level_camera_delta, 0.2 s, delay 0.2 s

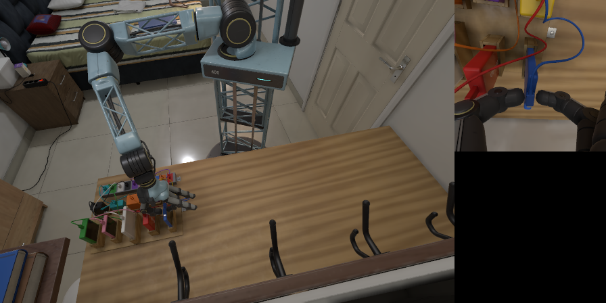R -294 861 322, 11 96 -24, 97 -5 26, 16, tips 0 -21 158, 30 122 159, 0 18 160, -30 122 159. Camera 1016, -3 81 58, 100 4 0

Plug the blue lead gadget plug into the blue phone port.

R500500500500500500490t500505500i500502498m500495500r500502498
